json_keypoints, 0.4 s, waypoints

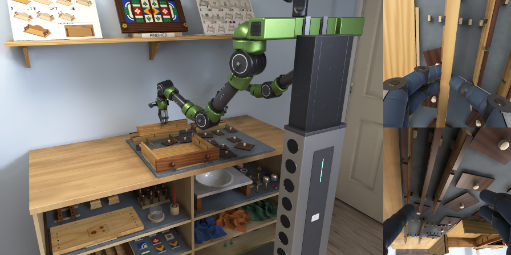R 759 -51 134, -19 46 -87, -93 -37 1, 84, tips 0 -51 145, 12 50 147, -12 50 147. L 681 382 148, -4 1 -100, 100 -2 -4, 5, tips 0 10 144, 12 -12 146, -12 -13 146. Base. Camera -985 1052 723, 84 -44 -32, -46 -89 -1
{"right": {"points": [782.3, -106.2, 237.5, 807.4, -31.5, 133.2, 711.1, -70.0, 134.0], "thumb": [0.0, -51.0, 145.5], "index": [11.5, 49.9, 147.0], "middle": [-11.5, 49.9, 147.0]}, "left": {"points": [685.1, 381.7, 268.1, 693.3, 382.1, 147.7, 668.2, 382.6, 148.6], "thumb": [0.0, 9.7, 144.1], "index": [11.5, -12.5, 146.4], "middle": [-11.5, -12.5, 146.5]}, "base": [0.0, 0.0, 0.000]}

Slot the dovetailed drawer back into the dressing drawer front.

{"right": {"points": [781.5, -106.3, 238.0, 806.9, -31.5, 133.7, 710.2, -70.2, 134.5], "thumb": [0.0, -51.6, 145.9], "index": [11.5, 50.2, 147.0], "middle": [-11.5, 50.2, 147.0]}, "left": {"points": [588.9, 383.4, 271.8, 588.6, 383.6, 151.4, 568.6, 384.1, 153.1], "thumb": [0.0, -20.2, 125.2], "index": [11.5, 14.4, 132.4], "middle": [-11.5, 14.5, 132.5]}, "base": [0.0, 0.2, 0.000]}
